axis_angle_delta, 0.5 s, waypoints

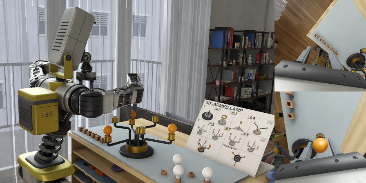R 520 71 163, -1 -3 -100, 95 33 -2, 54. L 391 349 267, 0 1 -100, 43 -90 0, 60. Base. Camera -585 -1176 613, 66 73 -18, 74 -67 3

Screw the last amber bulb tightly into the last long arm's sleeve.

right position: 0.0 0.0 0.0; rotation: 0.01 0.03 1.00 58.4
left position: 0.0 0.0 0.0
base: 0.0 0.0 0.0
